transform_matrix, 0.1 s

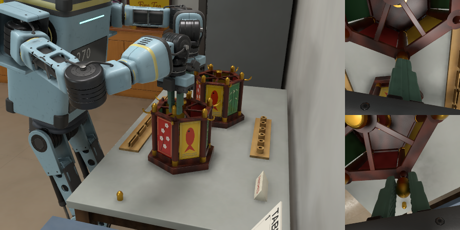R 460 -133 232, 1 1 -100, 95 -31 0, 19. L 450 63 240, 1 1 -100, -95 30 0, 0. Base. Camera 765 -1131 690, -27 87 -42, 95 30 0
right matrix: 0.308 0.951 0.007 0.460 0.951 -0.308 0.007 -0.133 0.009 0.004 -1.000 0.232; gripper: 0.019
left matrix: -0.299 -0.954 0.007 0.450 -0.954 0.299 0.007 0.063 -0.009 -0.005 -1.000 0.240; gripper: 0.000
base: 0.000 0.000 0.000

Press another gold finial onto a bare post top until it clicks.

right matrix: 0.300 0.954 -0.002 0.460 0.954 -0.300 0.004 -0.134 0.004 -0.003 -1.000 0.230; gripper: 0.000
left matrix: -0.299 -0.954 0.007 0.450 -0.954 0.299 0.007 0.063 -0.009 -0.004 -1.000 0.239
